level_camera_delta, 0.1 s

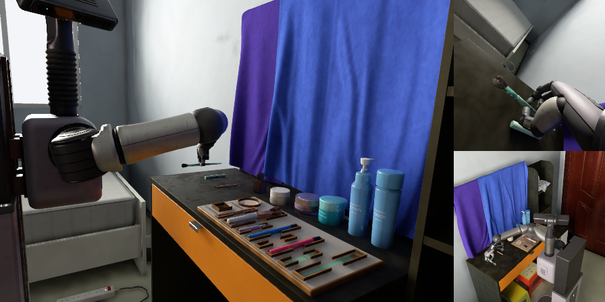R -87 265 1129, 1 100 0, -24 0 97, 0, tips 15 30 90, 16 47 91, 5 37 55, -8 35 49. Base. Camera 1061, 1 18 98, 100 -3 0

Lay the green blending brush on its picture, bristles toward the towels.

R533494429500539501500t500502499i500497499m500500499r500501499 B500500500
